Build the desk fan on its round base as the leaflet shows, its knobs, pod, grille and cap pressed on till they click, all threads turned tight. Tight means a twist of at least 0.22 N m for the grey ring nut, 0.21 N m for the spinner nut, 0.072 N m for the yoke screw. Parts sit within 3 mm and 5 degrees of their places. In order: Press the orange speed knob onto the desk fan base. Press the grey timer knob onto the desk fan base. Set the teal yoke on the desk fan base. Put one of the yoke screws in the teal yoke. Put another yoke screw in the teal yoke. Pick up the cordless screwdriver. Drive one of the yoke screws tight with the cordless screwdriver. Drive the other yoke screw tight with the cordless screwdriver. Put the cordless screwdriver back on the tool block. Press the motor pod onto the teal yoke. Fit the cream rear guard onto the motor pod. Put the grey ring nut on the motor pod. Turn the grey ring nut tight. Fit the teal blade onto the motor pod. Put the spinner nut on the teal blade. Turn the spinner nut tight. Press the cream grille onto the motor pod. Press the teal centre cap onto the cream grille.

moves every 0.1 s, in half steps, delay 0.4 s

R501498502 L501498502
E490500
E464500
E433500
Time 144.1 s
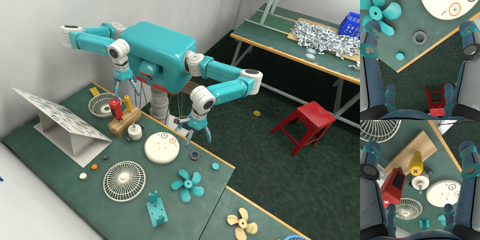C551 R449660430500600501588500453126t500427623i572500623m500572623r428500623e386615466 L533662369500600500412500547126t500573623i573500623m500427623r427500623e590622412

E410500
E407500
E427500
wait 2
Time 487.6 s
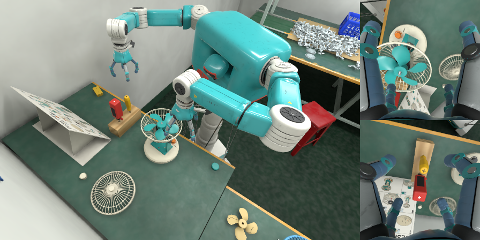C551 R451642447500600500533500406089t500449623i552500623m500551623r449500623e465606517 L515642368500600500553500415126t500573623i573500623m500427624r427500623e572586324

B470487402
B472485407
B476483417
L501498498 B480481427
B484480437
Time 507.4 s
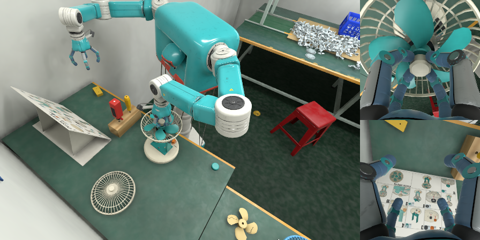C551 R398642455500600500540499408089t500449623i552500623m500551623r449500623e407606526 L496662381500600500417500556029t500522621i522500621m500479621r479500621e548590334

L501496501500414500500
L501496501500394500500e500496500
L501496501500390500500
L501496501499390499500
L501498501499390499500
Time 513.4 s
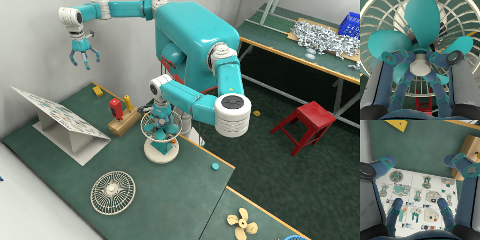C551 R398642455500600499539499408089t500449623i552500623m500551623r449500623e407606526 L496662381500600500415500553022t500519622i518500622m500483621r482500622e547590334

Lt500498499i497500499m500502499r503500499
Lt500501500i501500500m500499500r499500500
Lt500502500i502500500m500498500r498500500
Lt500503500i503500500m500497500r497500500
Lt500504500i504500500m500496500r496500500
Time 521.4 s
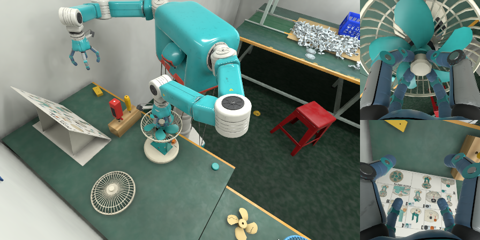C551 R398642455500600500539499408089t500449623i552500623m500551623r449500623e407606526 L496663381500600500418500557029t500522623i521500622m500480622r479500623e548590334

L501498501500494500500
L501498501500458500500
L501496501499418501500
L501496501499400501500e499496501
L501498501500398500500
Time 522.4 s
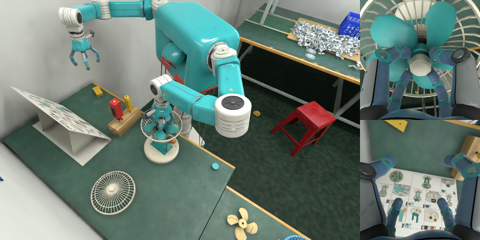C551 R398642455500600499539499408089t500449623i552500623m500551623r449500623e407606526 L496663381500600500402500481040t500527623i527500623m500473623r473500623e548591334

L501498501500396500500
L501498501500396500500
L501498501499396499500
L501498501499398499500
L501498501500398500500
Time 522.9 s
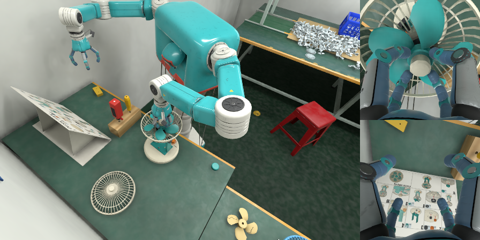C551 R398642455500600500539499408089t500449623i552500623m500551623r449500623e407606526 L496663381500600500460500408040t500527623i527500623m500473623r473500623e548591334

L501498501500396500500e500496500
L503496500500396500500
L500496500500398500500
L501498501500398500500
L501498501499396499500
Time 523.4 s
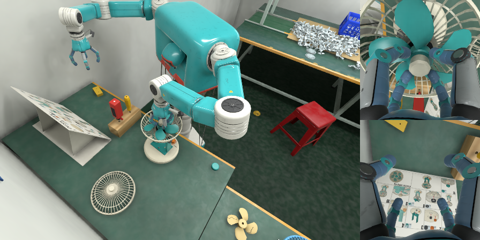C551 R398642455500600500539499408089t500449623i552500623m500551623r449500623e407606526 L496663381500600500552500415040t500527623i527500623m500473623r473500623e548592334

L501498501499396499500
L501498501500396500500e499498501
L501498501499398501500
L501496501499398501500
L501496501500396500500
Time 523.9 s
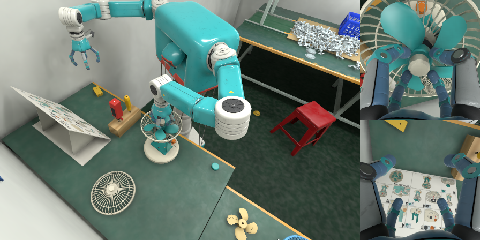C551 R398642455500600500539499408089t500449623i552500623m500551623r449500623e407606526 L496663381501600500600499495040t500527623i527500623m500473623r473500623e548593334

L503498500500396500500
L503498500500398500500t500497501i495500500m500504500r504500500
L501498501500398500500t500496501m500505500r505500500e500498500
L501498501500396500500t500496500i494500500m500505500
L501496501500396500500t500495500i495500500m500505500r505500500
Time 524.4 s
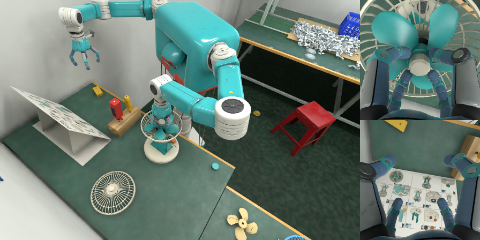C551 R398642455500600500539499408089t500449623i552500623m500551623r449500623e407606526 L496662381500600500561500579040t500527623i527500623m500473623r473500623e548593334

L501498501500412500500t500495498i493500498m500506498r506500498
L501498501500486500500t500487494i483500491m500517492r517500492
L500498500499564501500t500487494i481500490m500518491r518500491
L503496500499602501500t500493497i488500495m500510496r509500496
L503496500500610500500t500492497i486500494m500511495r511500495e499492501
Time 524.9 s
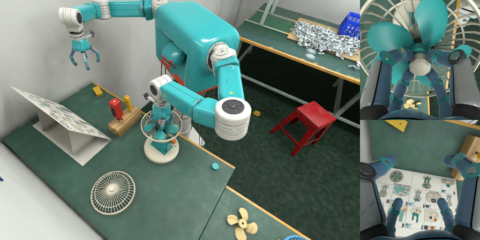C551 R398642455500600499539499408089t500449623i552500623m500551623r449500623e407606526 L496662381500600500471500596029t500521623i521500624m500479623r479500623e548594334

L501496501500612500500m500512495
L503496500500612500500t500490495i484500492m500514493r513500494
L503496500500610500500t500492497i487500494m500511495r511500496
L503496500500610500500t500492496r511500495
L503496500500610500500t500491496i485500493m500513494r512500495e500492500
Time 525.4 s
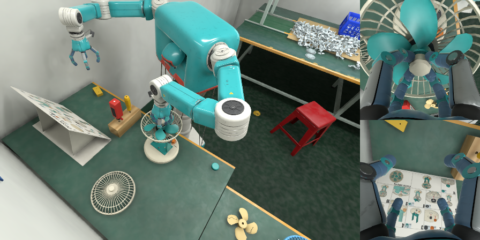C551 R398642455500600500540499408089t500449623i552500623m500551623r449500623e407606526 L496663381500600500536500593024t500519622i519500623m500482622r482500622e548593334

L503496500500610500500i484500492m500514493r513500493
L503496500500612500500
L503496500500612500500r513500494
L503496500500610500500i485500493m500513494r512500495
L503496500500610500500
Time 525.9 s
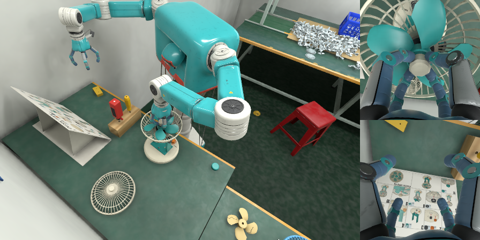C551 R397642455500600499539499408089t500449623i552500623m500551623r449500623e407606526 L496663381500600500598500517023t500519622i519500623m500482622r482500622e548592334

L503496500500610500500e500492500
L503496500500610500500
L503496500500612500500
L503496500500612500500t500492497i487500494m501512495r511500495
L503496500500610500500m501512495
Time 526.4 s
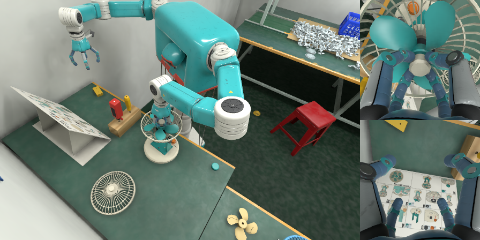C551 R398642455500600499539499408089t500449623i552500623m500551623r449500623e407606526 L496663382500600500565500424023t500519622i519500623m500482622r482500622e548592334

L503496500500610500500t500493497m501511495e500492500
L503496500500610500500i488500495m501511495
L501498499500610500500t500494497i489500495m501510495r509500496
L501498499500612500500i490500495m501509496
L501496499501612501500m501508496r508500496
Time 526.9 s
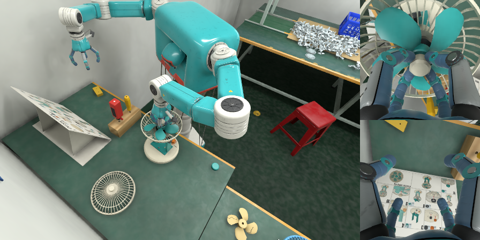C551 R398642455500600499539499408089t500449623i552500623m500551623r449500623e407606526 L496663382500600500468500405024t500519622i519500623m500482622r482500622e547591334

L501496499501610501500m501509496r509500496
L501496499500610500500t500493497i489500495m501510495r510500495e499492501
L503496500500610500500t500492497i488500495m501511495r512500495
L503496500500604500500t500492496i487500494r512500494
L501496499500566500500t500493497i489500495m501509496r510500496
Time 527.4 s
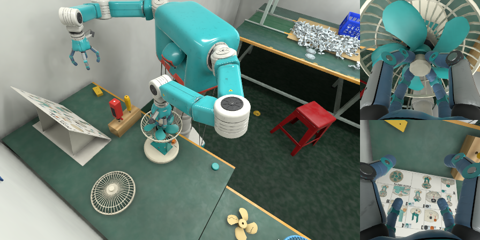C551 R398642455500600499539499408089t500449623i552500623m500551623r449500623e407606526 L496663381500600500402500479024t500519622i519500622m500482622r481500622e548591334

Lt500494498i491500496m501507497r508500497
Lt500493497i490500495m501509496r509500496
Li488500494m501510495r511500495
Lt500495498i493500497m501506497r507500497
Lt500498499i498500499m500502499r502500499
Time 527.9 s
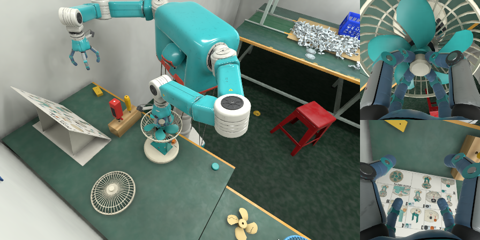C551 R398642455500600500539499408089t500449623i552500623m500551623r449500623e407606526 L496663381500600500417500556024t500519622i519500623m500482622r481500622e547590334

Lt500501500i501500500m500499500r499500500
Lt500502500i502500500m500498500r498500500
Lt500503500i503500500m500497500r497500500
L501498501t500504500i504500500m500496500r496500500
Lt500505500i506500500m500494500r495500500
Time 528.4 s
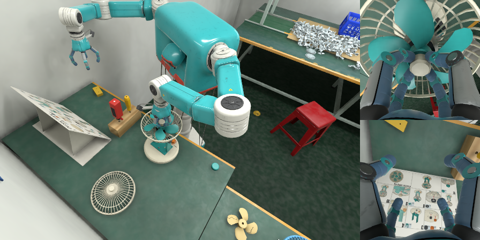C551 R398642455500600499539499408089t500449623i552500623m500551623r449500623e407606526 L496663381500600500417500556025t500520623i519500623m500481622r481500622e547590334

hold
Lm500496500
Lm500497501r498500501
L501498501500494500500
L501498501500456500500i501500500
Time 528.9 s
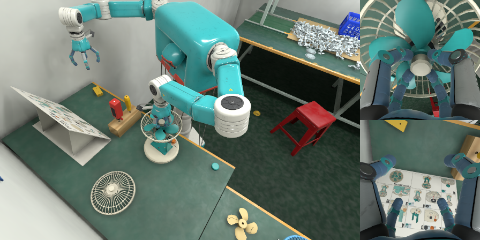C551 R398642455500600500539499408089t500449623i552500623m500551623r449500623e407606526 L496663381500600500417501556036t500525623i524500623m500476622r476500622e547590334

L503498500499414501500
L503498500499392501500e504498498
L501496501500390500500
L501496501500390500500
L501498501500390500500
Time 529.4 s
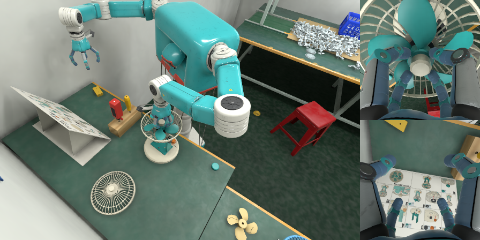C551 R398642455500600500539499408089t500449623i552500623m500551623r449500623e407606526 L496663381500600500407500536041t500527623i527500623m500473623r473500623e548591334

L501498501500390500500
L501498501499388499500e499498499
L501498501499388499500
L500496500500390500500
L500496500500390500500
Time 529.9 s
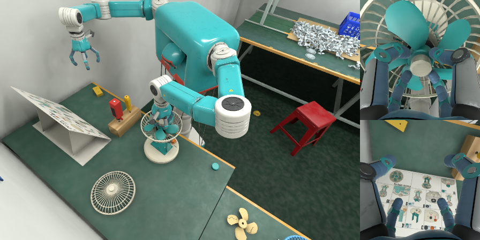C551 R398642455500600500539499408089t500449623i552500623m500551623r449500623e407606526 L496663381500600500421500438041t500527623i527500623m500473623r473500623e548591334

L501498501500390500500
L503498503499390499500e497500500
L501498501499390499500
L501498501499390501500
L503498500500390500500
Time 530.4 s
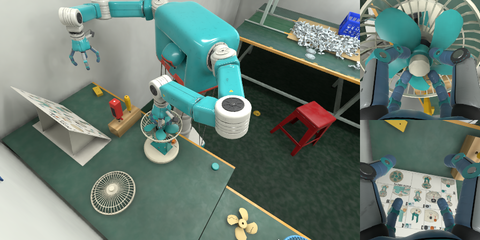C551 R398642455500600500540499408089t500449623i552500623m500551623r449500623e407606526 L496663381500600500513500401041t500527623i527500623m500473623r473500623e548592334

L503496500500390500500
L500498500500388500500e500498500
L501498501500390500500
L501496501499390499500
L501498501499390499500
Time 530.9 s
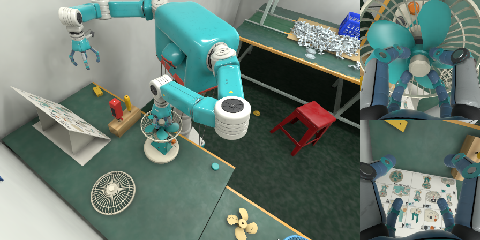C551 R398642455500600500539499408089t500449623i552500623m500551623r449500623e407606526 L496663381500600500592500460041t500527623i527500623m500473623r473500623e548593334

L501498501500390500500
L501498501499390501500
L501498501499388501500t500496500i497500500m500504500r505500500e500498500
L501498501500388500500i496500500m500505500r506500500
L501496501500390500500t500496500m500505500
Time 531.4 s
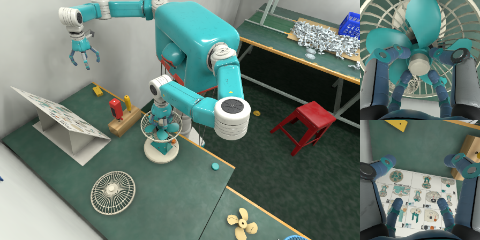C551 R398642455500600499539499408089t500449623i552500623m500551623r449500623e407606526 L496663381500600500581500558041t500527623i527500623m500473623r473500623e548593334

L501496501500390500500t500496500i496500500m500505500r505500499
L501498501500404500500i496500501m500504500r503500500
L501498501500482500500t500500501i499500500m500501499r502500499
L500498500500564500500t500495498i492500497m500509496r510500496e496494502
L501498499500602500500t500490495i486500493m500514493r516500493
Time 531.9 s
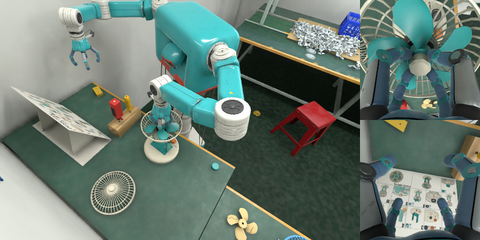C551 R398642455500600500539499408089t500449623i552500623m500551623r449500623e407606526 L496663381500600500491500600032t500523623i524500623m500477623r478500623e548594334

L501498501500610500500t500491496i489500495m500512495r513500495
L501496501501612501500t500491496i489500495m500511495r513500494
L501496501501612501500t500491496i487500494m500513494r515500493
L501496501500610500500t500492497i489500495m500512495r513500494e501492499
L501496501500610500500
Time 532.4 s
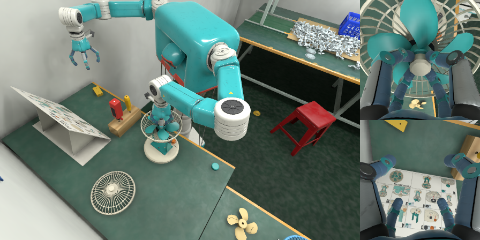C551 R398642455500600499539499408089t500449623i552500623m500551623r449500623e407606526 L496663381500600500516500599023t500519622i519500622m500482621r482500622e548594334

L501496501500610500500t500493497i490500496m500511496r512500495
L503496500500610500500m500510496
L504496501500612500500t500495498i493500497m500508497r509500496
L504498501500612500500i494500498m500507498r508500497e500492500
L503498500500610500500i493500497m500508497r509500496
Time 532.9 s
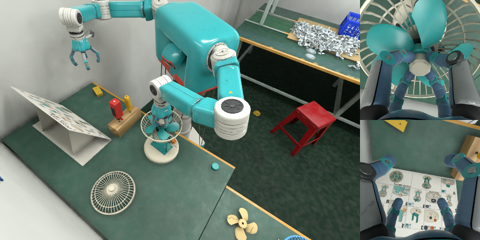C551 R398642455500600500540499408089t500449623i552500623m500551623r449500623e407606526 L496663381500600500593500537023t500519622i519500622m500482622r483500622e548593334

L503498500501610499500i492500497m500509496r510500496
L503498500501610499500t500494497i491500496m500510495r511500495
L504498498500610500500r510500495
L504498498500612500500m500509496
L504498498500612500500e499494501
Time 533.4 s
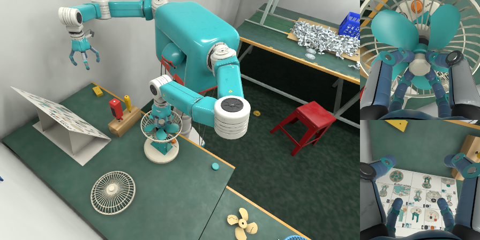C551 R398642455500600499539499408089t500449623i552500623m500551623r449500623e407606526 L495663381500600500579500439024t500519623i520500622m500482622r482500623e547592334

L504498498500610500500t500494497i490500496m500512495r512500495
L504498498500610500500t500493497i489500495m500513494r513500494
L504498498500610500500
L503498497500610500500
L503498497500612500500
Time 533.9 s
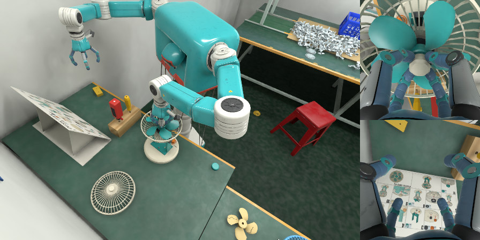C551 R398642455500600499539499408089t500449623i552500623m500551623r449500623e407606526 L496663382500600500488500401023t500519622i519500622m500482622r482500622e547591334

L503498497500612500500e499492501
L501498499500610500500
L501498499499610501500
L501498499499612501500i491500496m500512494
L501498499500606500500
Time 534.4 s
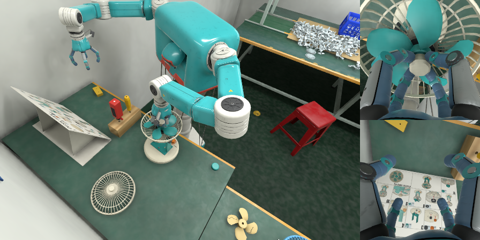C551 R398642455500600499540499408089t500449623i552500623m500551623r449500623e407606526 L496663382500600500408500460023t500519622i519500622m500482622r482500622e547591334

L501498499500566500500
L501498499500526500500
Lt500490496i487500495m500513494r515500494
Lt500487494i485500493m500514493r516500492
Lt500490496i488500495m500510495r512500494
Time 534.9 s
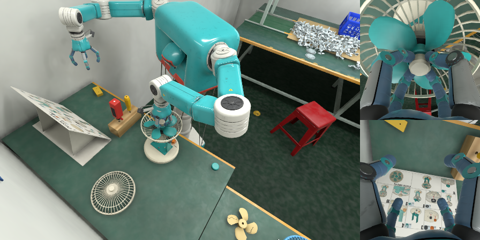C551 R398642455500600499539499408089t500449623i552500623m500551623r449500623e407606526 L496663382500600500414500552024t500520623i520500622m500482622r482500622e547591334

Lt500497499i496500499m500503499r504500499
Lt500501500i501500500m500499500r499500500
Lt500502500i502500500m500498500r497500500
Lt500503500i503500500m500497500r496500500
Lt500504500i504500500m500496500r496500500
Li504500500m500493500r493500500
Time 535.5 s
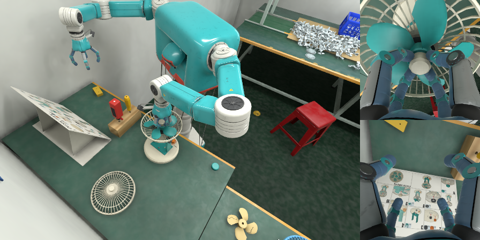C551 R398642455500600499539499408089t500449623i552500623m500551623r449500623e407606526 L496663382500600500417500556025t500522623i521500622m500483622r483500622e548591334

Lt500503500i503500501r492500501
Li502500501m500495501r495500501
hold
L503498500500494500500i501500500
L501498501500460500500
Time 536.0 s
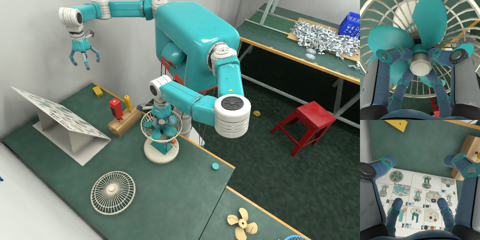C551 R398642455500600500539499408089t500449623i552500623m500551623r449500623e407606526 L496663381500600500418500557036t500526623i525500622m500477622r476500623e547591334

L501498501500424500500e500496500
L501498501500408500500m500498501
L504498501500404500500
L503498500500404500500m500499500
L503498500499404499500
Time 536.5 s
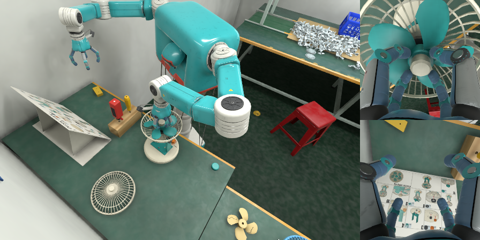C551 R398642455500600500539499408089t500449623i552500623m500551623r449500623e407606526 L496663381500600500408500539040t500527623i527500623m500474623r472500623e547590334

L500498500499404499500
L500500500499412501500
L501500501500444500500
L501498501
hold
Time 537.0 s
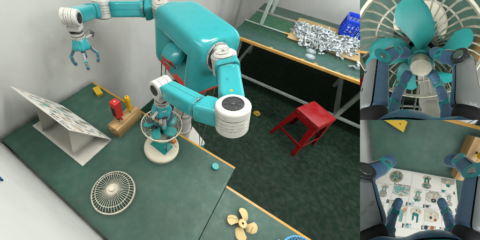C551 R398642455500600499539499408089t500449623i552500623m500551623r449500623e407606526 L496663381500600500412500452042t500527623i527500623m500472623r472500623e548591334

Lt500495500i496500501m500503501r505500500
L501498501i496500500m500504500r506500500
Lt500494500i495500500m500505500r506500500
Lt500495500i495500500m500506500r505500500
Li496500500m500505500
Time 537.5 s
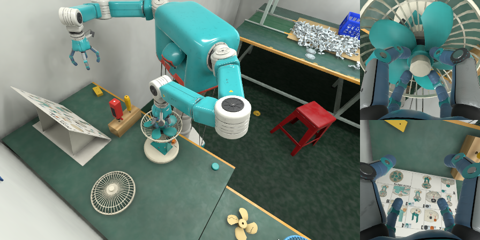C551 R398642455500600499539499408089t500449623i552500623m500551623r449500623e407606526 L496663381500600500433500426041t500527623i527500623m500473623r472500623e548592334

Lt500494498i492500497m500508497r509500497
L503500500499506501500t500494497i491500496m500509496r511500495
L503500500499536501500t500492497i491500496m500509496r512500495e499494501
L503498500500564500500t500494498i492500497m500507498r511500496
L503498500499550499500i492500497m500508497r511500496
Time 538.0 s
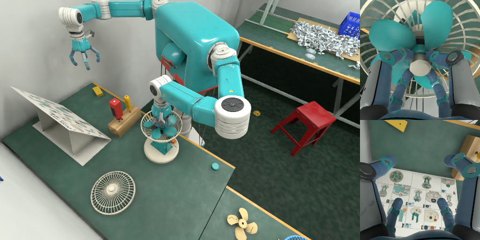C551 R398642455500600499539499408089t500449623i552500623m500551623r449500623e407606526 L496663381500600500433500426028t500520624i521500623m500478623r479500624e548592334

L503500500499520499500t500494497i491500497m500509497r511500496
Lt500495498i494500498m500506498r507500498
Lt500494497i492500497m500508497r509500497
Lt500490495i487500494m500513494r514500494
L503500500500502500500i485500493m500515493r515500493
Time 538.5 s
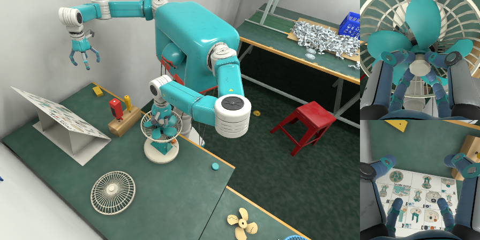C551 R398642455500600500539499408089t500449623i552500623m500551623r449500623e407606526 L496663381500600500413500452024t500518623i518500622m500481622r481500623e547591334

L503500500500506500500t500489494i484500492m500516492r516500492
L503498500500512500500t500488494i483500492m500517492r517500492
L503498500500514500500t500487494i482500491m500518491r519500491
L503498500500514500500t500487493i481500490m500519490r520500490
Lt500486493i480500489m500520489r521500490
Lt500485492i479500488m500521488r522500489
Lt500484491i478500487m501522487r523500487
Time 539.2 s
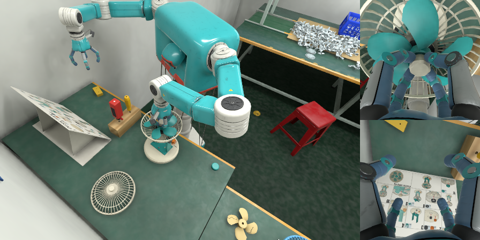C551 R398642455500600499539499408089t500449623i552500623m500551623r449500623e407606526 L496663381500600500410500456023t500517622i518500622m500481622r482500622e548591334

Li477500486m501523486r524500486
Lt500487493i482500490m500519490r519500490
Lt500495498i493500497m500507497r507500497
Lt500501500i501500500m500499500r499500500
Lt500502500i502500500m500498500r498500500
L501498501t500503500i503500500m500497500r497500500
Lt500504500i504500500m500496500r496500500
L501494501t500507500i507500500m500493500r493500500
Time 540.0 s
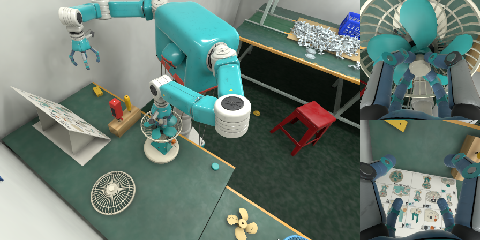C551 R398642455500600499539499408089t500449623i552500623m500551623r449500623e407606526 L496663381500600500409500460023t500518623i518500622m500481622r481500623e548591334

L500478500m500495500
L499460499i505500501m500496501
L485446486499488499500
L469444469498474496500
L447472445497466494500t500501500
